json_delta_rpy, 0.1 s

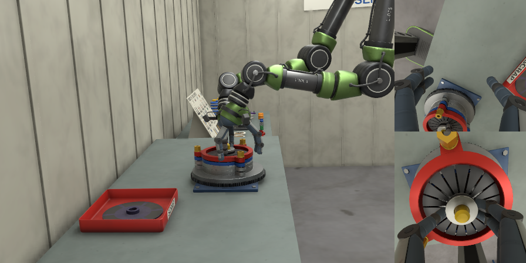R 581 5 114, 2 -3 -100, -7 -100 3, 48, tips 0 -31 144, 12 34 146, -12 33 146. L 517 281 173, -8 -3 -100, 93 37 -8, 100, tips 0 59 146, 12 -57 147, -12 -58 147. Base. Camera 437 1609 519, 15 -97 -20, -99 -14 -6

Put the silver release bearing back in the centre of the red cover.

{"right": {"position": {"x": -1.1, "y": 0.0, "z": -2.2}, "grip": 0.26, "index": {"index_x": 0.0, "index_y": 1.0, "index_z": 0.9}}, "left": {"position": {"x": -0.5, "y": -0.2, "z": 0.3}}}
